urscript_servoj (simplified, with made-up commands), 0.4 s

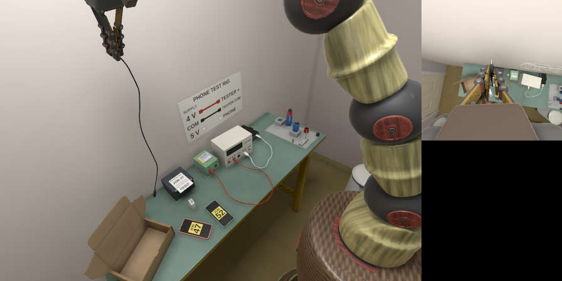R joints -5 22 3 48 -6 81 12, 756 34 701, 43 -6 -90, -14 -99 0, 8. Torso joints 271. Base. Camera 203 426 844, 46 -63 -63, -86 -49 -14
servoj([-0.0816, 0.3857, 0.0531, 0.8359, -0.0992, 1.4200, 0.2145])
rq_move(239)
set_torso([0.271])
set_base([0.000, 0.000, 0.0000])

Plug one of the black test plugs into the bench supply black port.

servoj([0.0280, 0.2865, 0.0801, 0.9394, -0.0666, 1.4233, 0.1665])
rq_move(255)
set_base([0.000, 0.000, -0.0002])
